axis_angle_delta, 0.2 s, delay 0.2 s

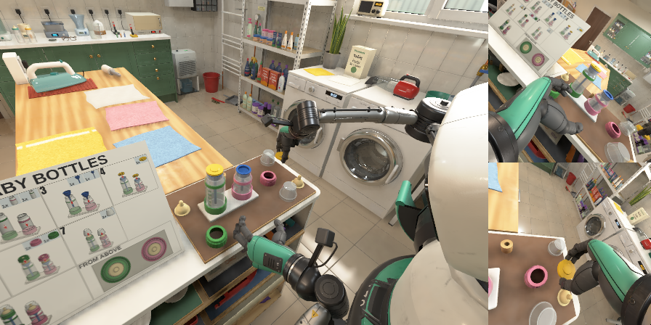R 466 -360 974, 1 1 -100, 63 -77 0, 39, tips 15 19 124, 24 74 125, 7 74 125, -10 41 57, -22 41 52. L 365 -85 959, 60 -73 -34, -77 -63 -1, 70, tips 15 -4 125, 24 -89 126, 6 -90 126, -10 -40 66, -21 -39 60. Base. Camera 198 234 1420, 46 -64 -61, -78 -62 6

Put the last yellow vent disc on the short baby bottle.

right position: 2.4 9.4 4.3; rotation: -0.44 0.87 -0.21 0.1; gripper: 2.5; thumb: 0.1 1.5 -0.3; index: -0.1 -0.8 -0.2; middle: 0.0 -0.8 -0.2; ring: -0.1 0.1 -0.1; little: 0.0 0.1 -0.2
left position: 0.0 0.0 -0.1; rotation: -0.16 0.85 -0.50 0.1; gripper: 7.1; thumb: 0.0 0.0 0.0; index: 0.0 0.0 0.0; middle: 0.0 0.0 0.0; ring: 0.0 0.0 0.0; little: 0.0 0.0 0.0
base: 0.0 0.0 0.0
